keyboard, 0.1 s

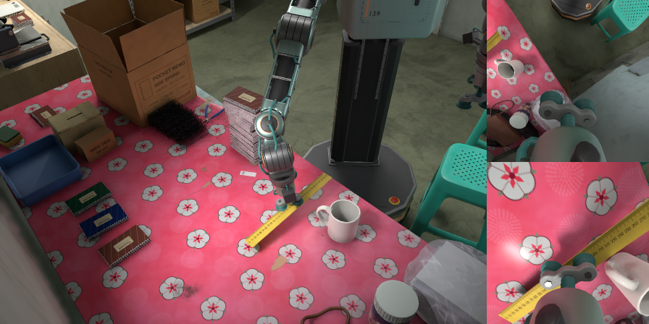R 71 883 737, 17 99 1, 96 -17 23, 0. L 480 572 742, 0 100 0, 100 0 -9, 40. Camera 947, -5 69 72, 100 7 0

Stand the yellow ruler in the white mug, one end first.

R> d9 r17 s4 i1 e2 l3
